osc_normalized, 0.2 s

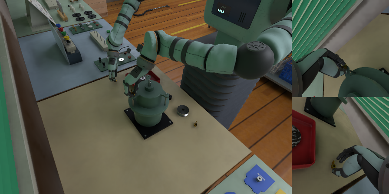R 480 -316 29, 0 0 -100, 71 70 0, 26, tips 12 20 104, 20 59 105, 6 58 105. L 539 0 208, 1 0 -100, -98 -18 -1, 5, tips 12 -28 105, 20 -46 105, 5 -47 105. Base. Camera 761 421 686, -38 -57 -73, -84 54 2

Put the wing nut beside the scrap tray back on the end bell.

[0.000, -0.006, -0.085, -0.005, -0.004, -0.016, 0.35, 0.000, 0.000, 0.000, 0.000, 0.000, 0.000, 0.000, 0.000, 0.000, 0.000, -0.001, -0.003, 0.000, 0.000, 0.000, 1.00, -0.001, 0.060, 0.018, 0.009, -0.041, 0.013, -0.002, -0.031, 0.012, 0.000, 0.000, 0.000]
